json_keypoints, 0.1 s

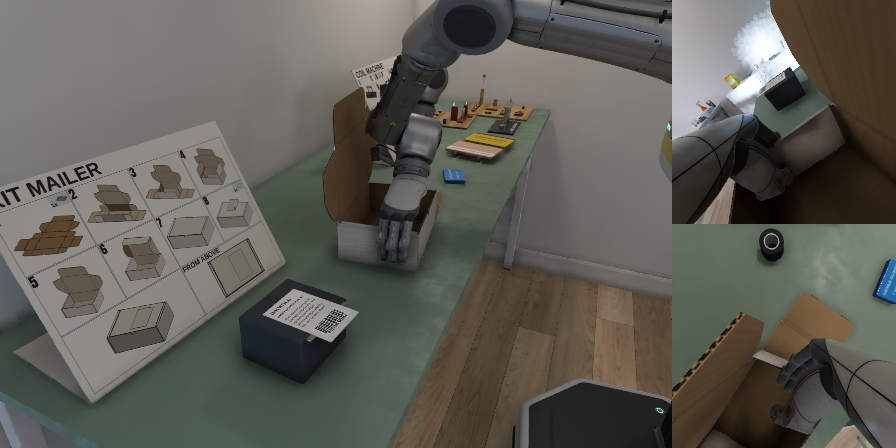R 621 -36 881, 6 84 -54, 0 -54 -84, 28, tips 15 29 134, 25 73 136, 6 72 136, -11 72 132. L 582 170 813, 0 9 -100, 1 -100 -9, 3, tips 18 -46 131, 27 -64 135, 7 -65 135, -11 -65 132. Base. Camera 405 978 1282, 30 -84 -45, -94 -33 0
{"right": {"points": [613.4, -136.8, 945.3, 621.0, -23.0, 900.9, 621.1, -48.8, 860.7], "thumb": [15.0, 28.7, 133.9], "index": [25.0, 73.2, 135.6], "middle": [6.4, 72.3, 135.6], "ring": [-11.2, 71.8, 131.5]}, "left": {"points": [581.3, 158.3, 932.8, 581.8, 158.4, 812.3, 581.5, 180.9, 814.4], "thumb": [18.0, -45.7, 131.2], "index": [26.5, -64.2, 135.0], "middle": [6.7, -64.7, 135.2], "ring": [-11.2, -65.3, 131.7]}, "base": [0.0, 0.0, 0.000]}

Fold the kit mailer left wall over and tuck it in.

{"right": {"points": [613.3, -136.7, 936.3, 620.8, -21.2, 895.1, 620.7, -48.7, 850.9], "thumb": [15.2, 27.8, 134.3], "index": [26.0, 81.0, 137.5], "ring": [-12.8, 82.3, 132.9]}, "left": {"points": [583.6, 161.7, 920.3, 583.6, 161.8, 799.8, 583.4, 181.7, 801.5], "thumb": [21.0, -73.6, 116.3], "index": [22.3, -43.7, 126.5], "middle": [5.9, -52.0, 130.1], "ring": [-11.2, -58.4, 129.7]}}
